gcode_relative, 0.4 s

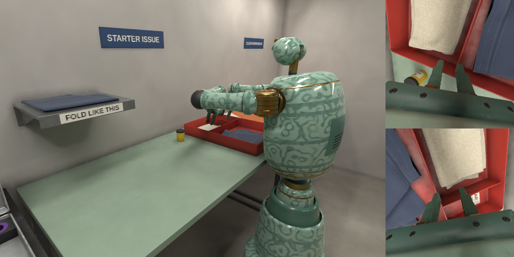R 593 -114 115, 33 3 -94, 94 7 33, 38. L 563 71 119, 30 3 -95, -95 -12 -30, 26. Base. Camera -399 1091 554, 70 -64 -32, -67 -74 -1

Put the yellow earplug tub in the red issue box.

T1 G91 G1 X2.8 Y-14.3 Z12.4 A0.2 B4.9 C-6.0 S53.4
T2 G91 G1 X-29.7 Y15.8 Z33.4 A-1.7 B11.5 C5.6 S25.9
